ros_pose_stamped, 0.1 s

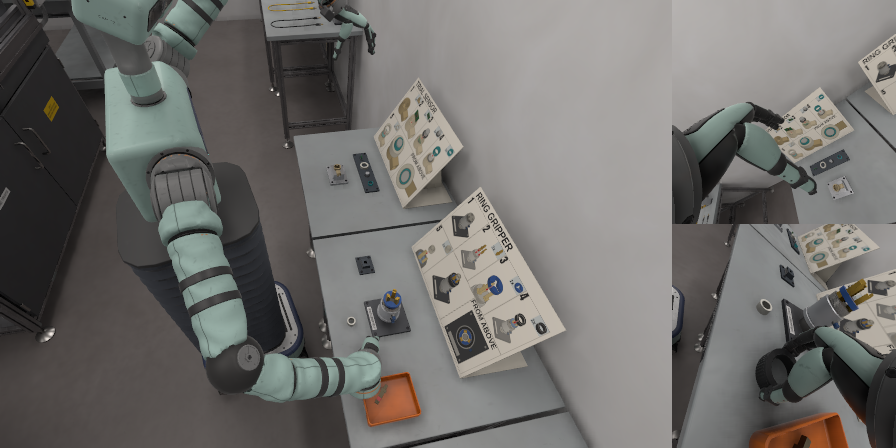R 299 -505 15, 0 0 -100, 73 68 0, 52, tips 13 6 105, 18 70 106, 4 71 105. L 476 38 545, 0 0 -100, -100 0 0, 81, tips 13 10 103, 18 -89 104, 3 -90 105. Base. Camera 88 -750 960, 26 57 -78, 92 -39 2
right_pose: {position: {x: 0.2993, y: -0.5052, z: 0.0150}, orientation: {x: 0.399, y: 0.917, z: -0.002, w: 0.001}}
right_gripper: {position: 0.0516}
right_thumb: {thumb_x: 0.0127, thumb_y: 0.0061, thumb_z: 0.1045}
right_index: {index_x: 0.0179, index_y: 0.0697, index_z: 0.1057}
right_middle: {middle_x: 0.0036, middle_y: 0.0709, middle_z: 0.1053}
left_pose: {position: {x: 0.4756, y: 0.0385, z: 0.5449}, orientation: {x: -0.707, y: 0.707, z: 0.001, w: 0.001}}
left_gripper: {position: 0.0806}
left_thumb: {thumb_x: 0.0127, thumb_y: 0.0103, thumb_z: 0.1033}
left_index: {index_x: 0.0178, index_y: -0.0890, index_z: 0.1043}
left_middle: {middle_x: 0.0034, middle_y: -0.0895, middle_z: 0.1052}
base: {forward: 0.0000, left: 0.0000, turn_left: 0.000}

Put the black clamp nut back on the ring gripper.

right_pose: {position: {x: 0.2995, y: -0.5050, z: 0.0231}, orientation: {x: 0.387, y: 0.922, z: -0.002, w: 0.000}}
right_gripper: {position: 0.0367}
right_thumb: {thumb_x: 0.0128, thumb_y: 0.0174, thumb_z: 0.1044}
right_index: {index_x: 0.0170, index_y: 0.0617, index_z: 0.1047}
right_middle: {middle_x: 0.0037, middle_y: 0.0671, middle_z: 0.1050}
left_pose: {position: {x: 0.4757, y: 0.0384, z: 0.5450}, orientation: {x: -0.707, y: 0.707, z: 0.001, w: 0.000}}
base: {forward: 0.0001, left: 0.0000, turn_left: 0.000}
